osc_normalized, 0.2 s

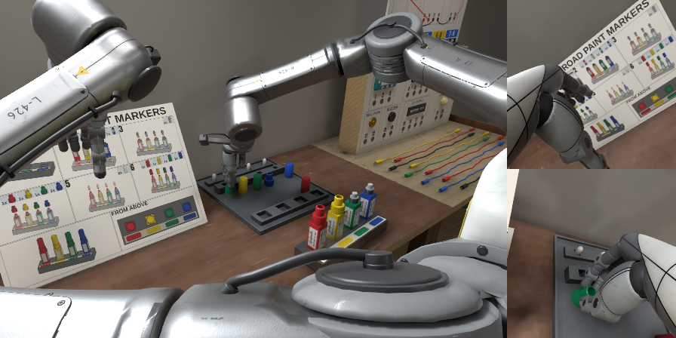R 766 -133 59, 1 0 -100, 87 -50 1, 10, tips 16 37 134, 25 64 135, 7 64 135, -11 45 61. L 635 229 274, 0 0 -100, -100 0 0, 104, tips 9 10 133, 25 -112 135, 7 -113 135, -11 -113 131. Base. Camera 41 371 530, 70 -56 -44, -61 -79 3

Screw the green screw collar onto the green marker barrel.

[-0.165, -0.073, 0.168, 0.006, -0.013, 0.124, 1.00, 0.000, 0.000, 0.000, 0.000, 0.000, 0.000, 0.000, 0.000, 0.000, 0.000, 0.009, -0.005, 0.000, 0.000, 0.000, 0.000, 0.000, 0.000, -1.00, 0.000, 0.000, 0.000, 0.000, 0.000, 0.000, 0.000, 0.000, 0.000, 0.000, 0.000, 0.000, 0.000, 0.000, 0.000]
